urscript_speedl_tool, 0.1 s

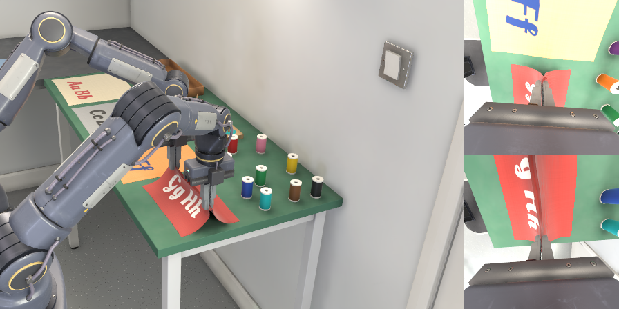R -13 776 1162, 0 100 0, 88 0 48, 2. L -109 775 1338, 0 100 0, 88 0 48, 2. Base. Camera 1617, 3 48 88, 100 -6 0

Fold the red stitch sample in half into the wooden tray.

speedl(in_tool([-0.006, -0.001, -0.007, 0.00, 0.00, 0.00]), a=5) # right
rq_move(250) # right
speedl(in_tool([0.000, 0.000, 0.000, 0.00, 0.00, 0.00]), a=5) # left
rq_move(248) # left
set_base([0.000, 0.000, 0.00])
